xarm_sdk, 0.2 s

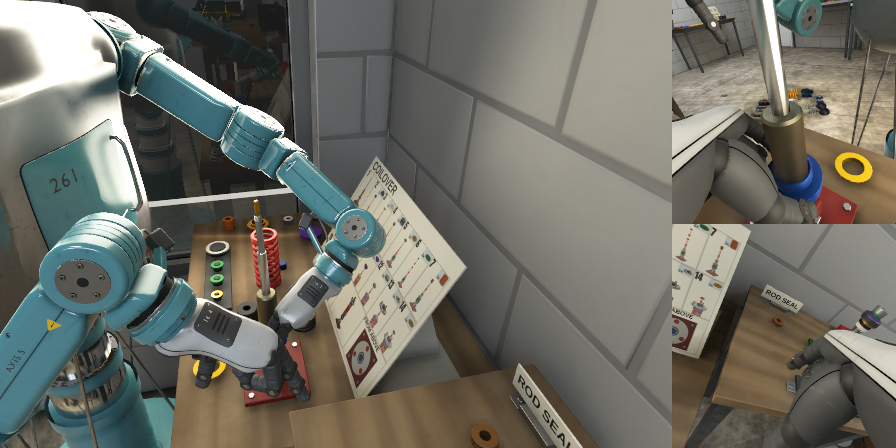R 439 -220 920, 0 14 -99, 100 -4 0, 72, tips 15 -12 123, 16 105 124, 6 44 74. L 403 -20 804, -52 13 -85, 25 97 -1, 35, tips 16 -12 125, 15 -81 125, 7 -43 65. Base. Camera 573 -535 1329, -10 85 -51, 99 12 0
right.set_servo_cartesian([439.1, -220.5, 920.0, -179.9, -7.8, 87.4])
right.set_gripper_position(638)
right.move_thumb(15.1, -12.3, 123.0)
right.move_index(15.6, 105.5, 123.8)
right.move_middle(6.1, 44.0, 74.0)
left.set_servo_cartesian([403.3, -20.3, 804.0, -179.6, -32.1, 165.4])
left.set_gripper_position(309)
left.move_thumb(16.4, -12.1, 124.6)
left.move_index(14.6, -80.7, 125.3)
left.move_middle(6.5, -43.3, 65.4)
base.move(0.0, 0.0, 0.0)

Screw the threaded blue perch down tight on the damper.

right.set_servo_cartesian([439.1, -220.3, 920.1, -179.9, -7.9, 87.4])
right.set_gripper_position(634)
right.move_thumb(15.0, -12.0, 123.1)
right.move_index(15.8, 105.6, 124.2)
right.move_middle(6.1, 44.0, 73.8)
left.set_servo_cartesian([403.6, -19.9, 803.8, -180.3, -31.9, 163.3])
left.set_gripper_position(324)
left.move_thumb(16.4, -10.1, 124.6)
left.move_index(14.6, -81.7, 125.3)
left.move_middle(6.5, -43.3, 67.0)
base.move(-0.1, 0.0, 0.0)
